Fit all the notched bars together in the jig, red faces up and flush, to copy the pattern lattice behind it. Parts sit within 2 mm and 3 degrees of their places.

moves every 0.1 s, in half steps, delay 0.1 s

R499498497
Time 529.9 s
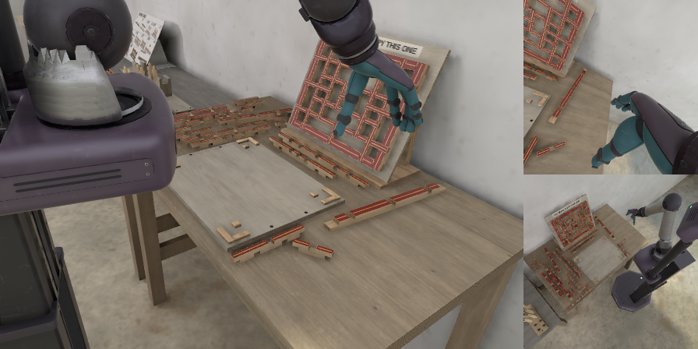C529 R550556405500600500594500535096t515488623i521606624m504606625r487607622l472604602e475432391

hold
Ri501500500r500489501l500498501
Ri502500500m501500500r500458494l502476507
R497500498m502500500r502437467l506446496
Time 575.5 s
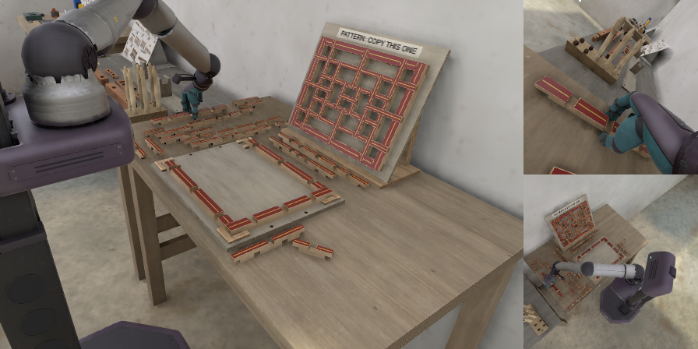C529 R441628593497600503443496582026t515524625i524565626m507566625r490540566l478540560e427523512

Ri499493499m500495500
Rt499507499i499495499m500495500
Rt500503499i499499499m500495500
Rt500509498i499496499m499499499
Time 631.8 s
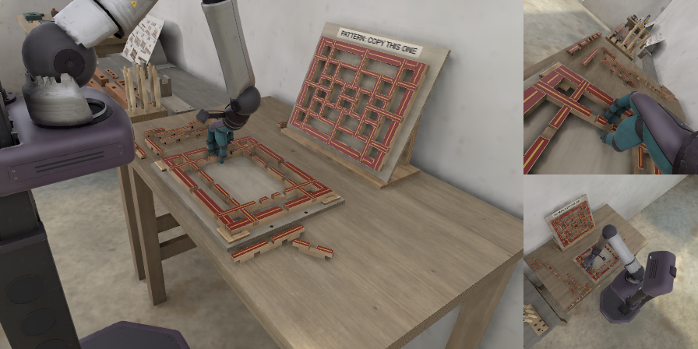C529 R475625506497600501447497585022t515527624i524565625m507563625r490541561l478540555e473490472

Rt500502500i500499500r500500503
Rr500500502l501499504
Rt500502500m499502501r500500502l500500502
Rr500500502
Rm500503501
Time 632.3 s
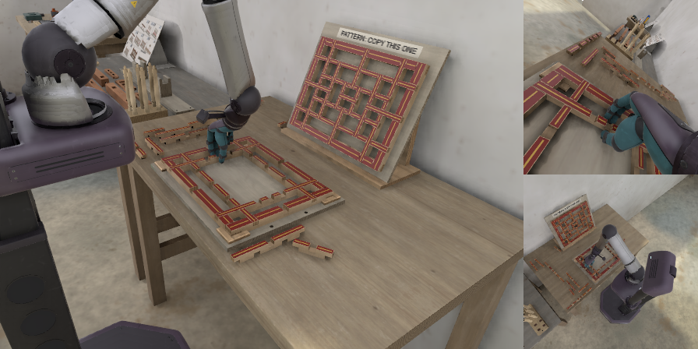C529 R475625506497600501447497585019t515529624i524564625m506563625r490541565l479539560e473490472

Rr500499501
R500486500t500499500i500501500m500504500
R500460500
R498444524i500501500m500504501
R494442566500498500500m500501500
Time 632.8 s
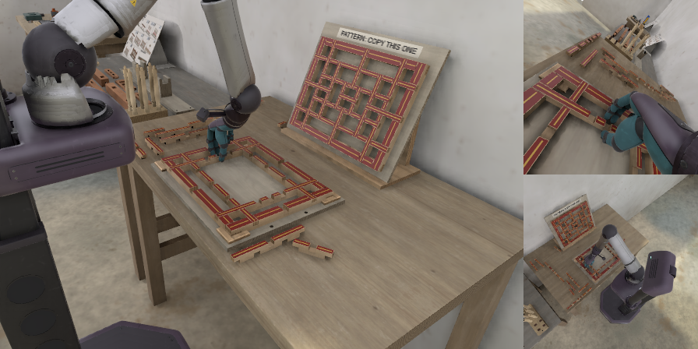C529 R475622506497600501447497585022t515528624i524565625m506567625r490540566l479539560e470486472

R492458611500496500500m500499500e458490533
R491476640500494500500m500498500
R490488654501494498500
R488496657503494499500
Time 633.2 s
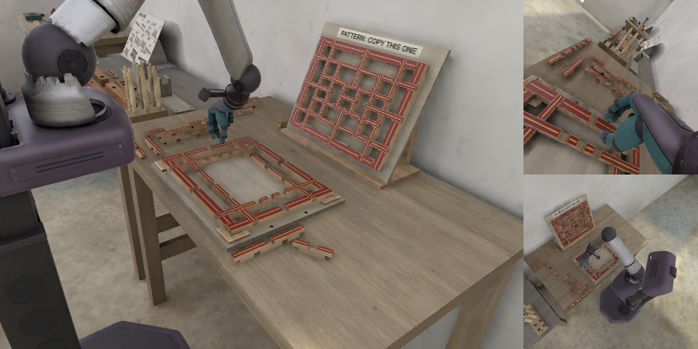C529 R474615524497600501445497584022t515528624i524565625m506566626r490540566l479539560e464487479

R487496659503494499500
R488498657503494499500
R490498658
R490500658503496499500
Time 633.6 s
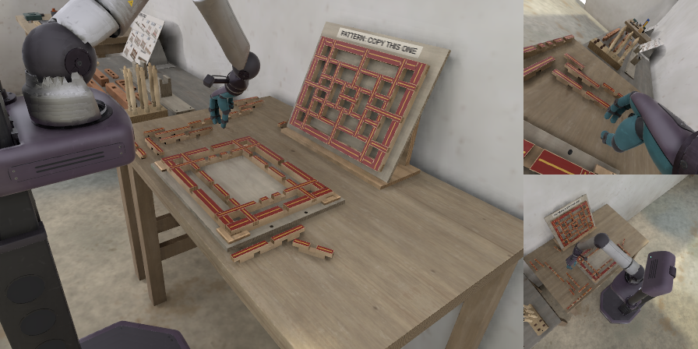C529 R472615552497600501442497581022t515528624i524565625m506566626r490540566l479539560e457496491

R488502653503494499500
R490508646
R491514624504496498500
R493520593
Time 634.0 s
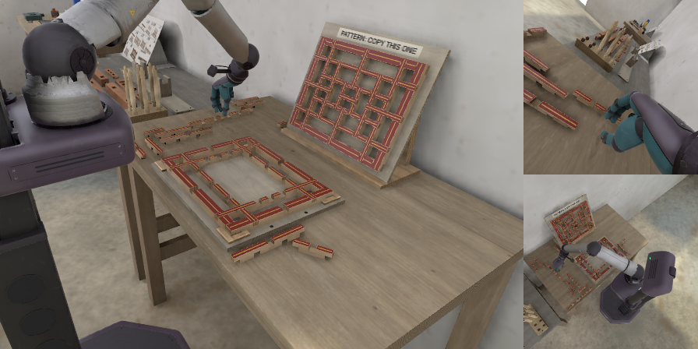C529 R471616575497600502440497580022t515528624i524565625m506566626r490540566l479539560e453508499

R495518557
R497512529
R499506509
hold
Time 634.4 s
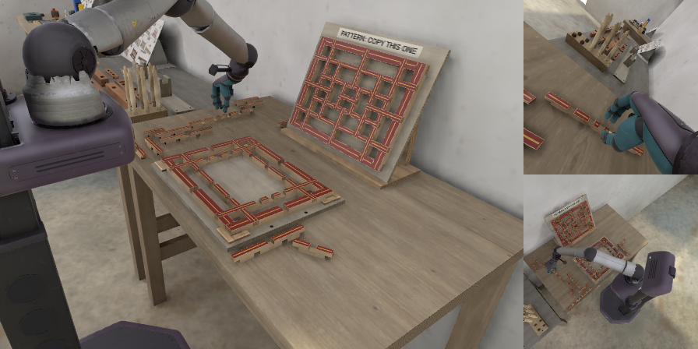C529 R470619588498600502439497579022t515528624i524565625m506566626r490540566l479539560e451520504

hold
hold
R499518497
R499534497500498500500e513534501
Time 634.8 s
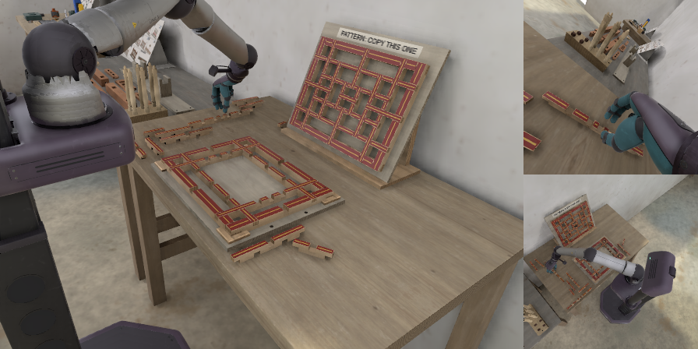C529 R470620588498600503439496579022t515528624i524565625m506566626r490540566l479539560e451521504

R499544497
R499540497
R499532497502500501500
R498524496
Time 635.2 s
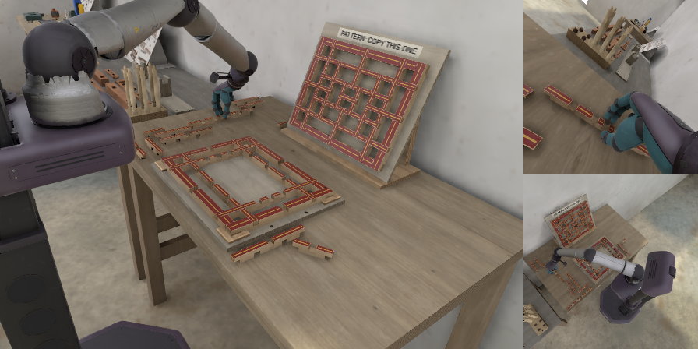C529 R470627588498600503438497579022t515528624i524565625m506566626r490540566l479539560e453527505

R499512497
Rt500504500i500495500m500494500
hold
Rt500504500i500495500m500494499
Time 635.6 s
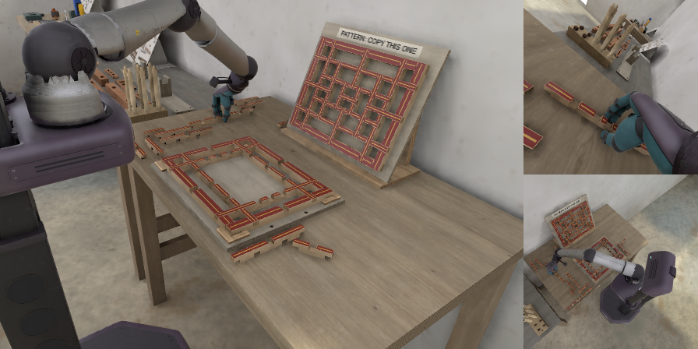C529 R470628588497600503439496579018t516529624i524563625m506562626r490540566l479539560e453528505

Rt499505500i500495500m500494500
Rt499505500i500495500m500495500
Rt499506500i500495500m500495500
R498508496t499502499i500494500m500500499
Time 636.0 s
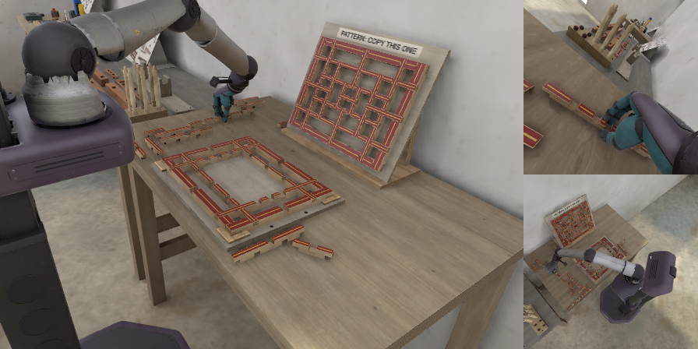C529 R470628588498600503439496579012t516530625i524557626m506556626r490540566l479539560e453528505

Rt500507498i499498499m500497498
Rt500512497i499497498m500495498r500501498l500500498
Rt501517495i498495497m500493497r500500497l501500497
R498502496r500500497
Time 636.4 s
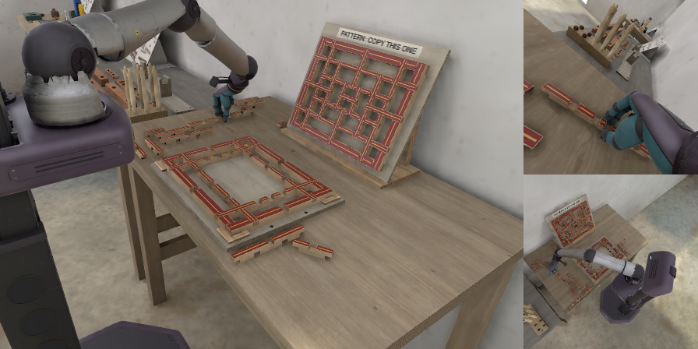C529 R470628588498600503439496579010t516530625i524555625m506555625r490540565l478539559e453528505

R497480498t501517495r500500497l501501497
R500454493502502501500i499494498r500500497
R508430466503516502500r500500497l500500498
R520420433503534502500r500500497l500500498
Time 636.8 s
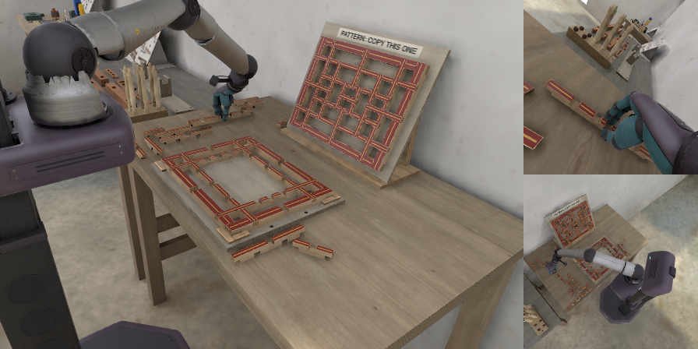C529 R470625588497600503439496579009t516532625i523556625m507555625r490540561l479540555e453521504

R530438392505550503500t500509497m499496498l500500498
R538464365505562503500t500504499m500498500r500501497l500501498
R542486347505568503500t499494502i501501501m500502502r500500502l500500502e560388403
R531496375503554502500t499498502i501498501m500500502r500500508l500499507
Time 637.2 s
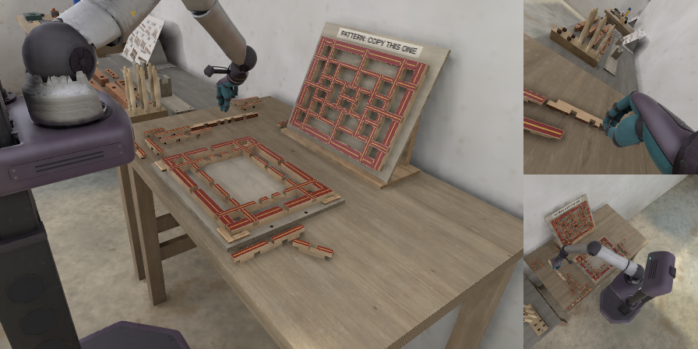C529 R476615571497600508465491593000t516542622i523552624m506550624r490541558l479540553e458498492

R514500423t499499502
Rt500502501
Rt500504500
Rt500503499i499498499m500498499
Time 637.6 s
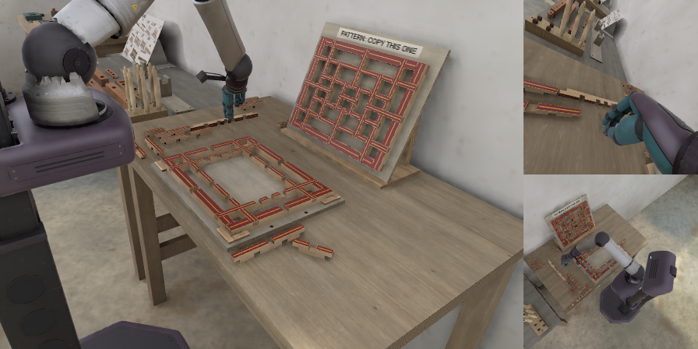C529 R478615559498600510483490598000t515539624i524551625m506551625r490540566l479539560e463493485

Rt501508497i499496498m500496498r500500498l500500498
R500486500t501505498i499498499m500498499
R501468505t500496500i501507501m500507500r500500499l500500499
R504456533500492500500t500485500i501519502m500513500r500500501l501500501
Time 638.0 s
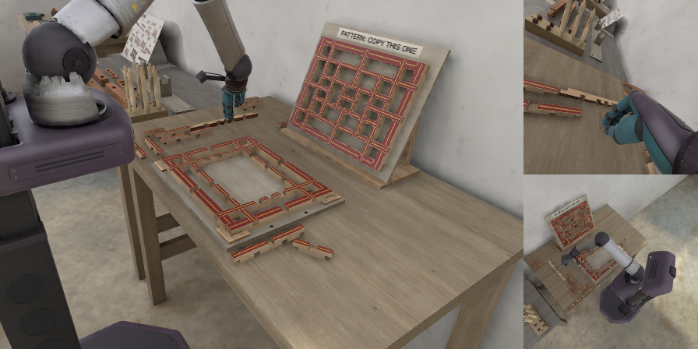C529 R478614559498600509483490598000t515541624i524551625m506550625r490540564l478539558e462492485

R512462571497478498500t500482501i501515501m500515500r500500502
R515480606492466498500i499512499m500514500
R519500624490460497500
R517520618490458497500
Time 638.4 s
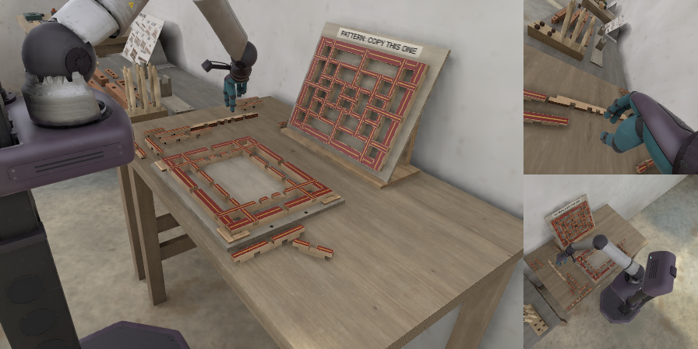C529 R481609572498600507470493595029t515524625i524568625m506568625r490540566l479539559e456500494

R513546598491458495500
R508564569491462495500
R503566543496472495500
R501550522498484496500
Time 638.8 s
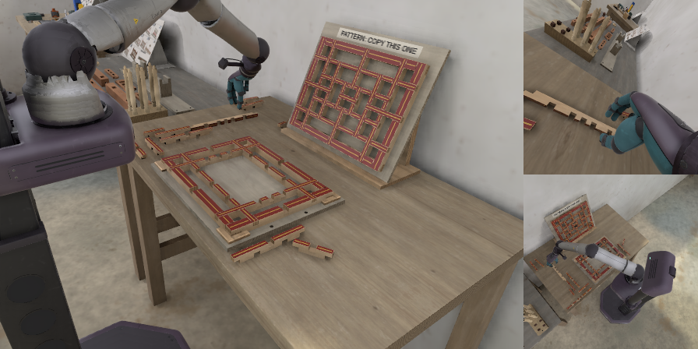C529 R483617588499600500449499586032t515523625i523570625m506570625r490540566l479539559e456525503

R500528507
R500512500
hold
hold
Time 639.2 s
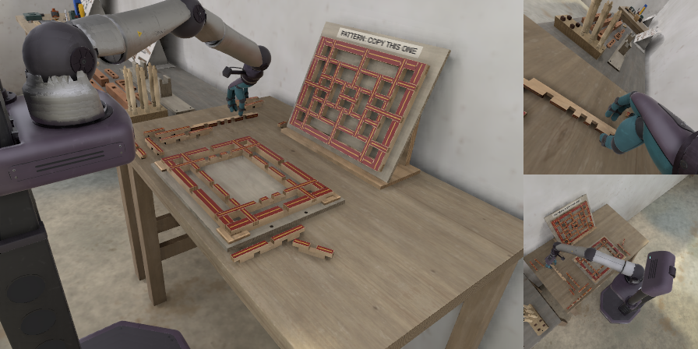C529 R483623590500600499445501583032t515523625i523570625m506570625r490540566l479539559e457531503

hold
R499498497
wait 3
R499510497500498500500
R499522497500496500500
R498528496
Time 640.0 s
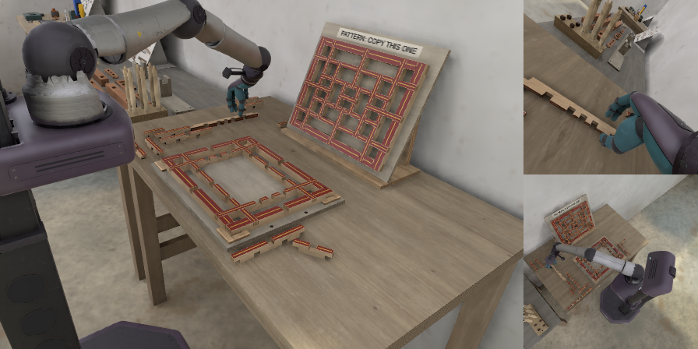C529 R483623590500600500444500583032t515523625i523570625m506570625r490540566l479539559e457532503

R498524496
R498518496
R499512497
R499508497
